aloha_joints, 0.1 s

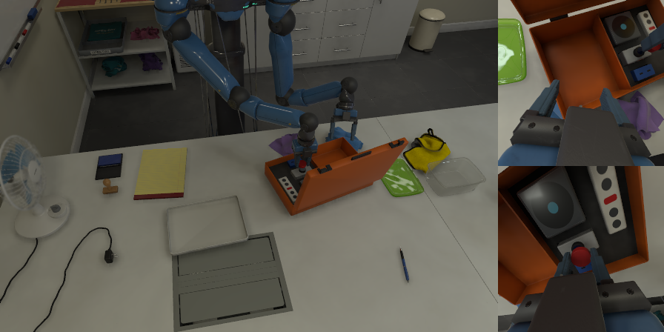R joints -48 48 52 0 -100 48, 492 237 107, 0 0 -100, 0 -100 0, 36. L joints 54 1 123 34 -108 -55, 396 443 136, 55 -17 -82, -29 -96 0, 80. Torso joints 618. Base. Camera 1444 -143 1182, -67 11 -74, 16 99 0
[0.934, 0.023, 2.152, 0.601, -1.886, -0.956, 0.85, -0.833, 0.831, 0.906, -0.003, -1.737, 0.831, 0.38, 0.618, 0.000, 0.000, 0.000]

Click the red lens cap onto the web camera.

[0.934, 0.023, 2.153, 0.601, -1.886, -0.955, 0.85, -0.841, 0.842, 0.862, -0.001, -1.700, 0.830, 0.00, 0.618, 0.000, 0.000, 0.000]
